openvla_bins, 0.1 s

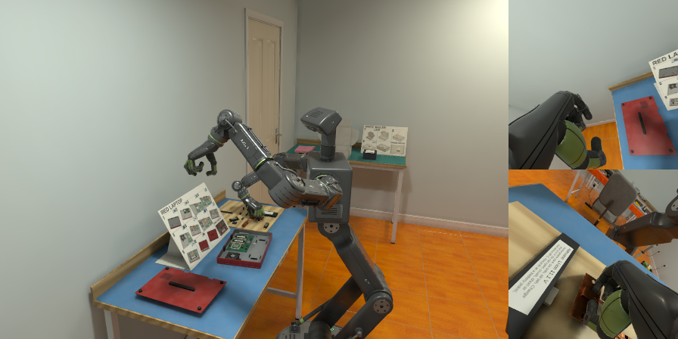R 12 285 2048, 3 96 28, 92 8 -38, 3, tips 17 34 106, 18 60 108, 7 43 68, -9 40 60, -21 40 55. L -182 26 1218, 1 96 28, 100 -1 -2, 18, tips 17 -23 106, 17 -70 108, 6 -43 74, -10 -40 66, -22 -39 60. Base. Camera 877, 0 -96 -29

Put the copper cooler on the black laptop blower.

128 125 127 128 128 128 0 128 128 128 128 128 128 128 128 127 128 128 127 128 128 128 128 128 128 128 128 128 50 128 128 128 128 128 128 128 128 128 128 128 128 128 128 128 128 128 128
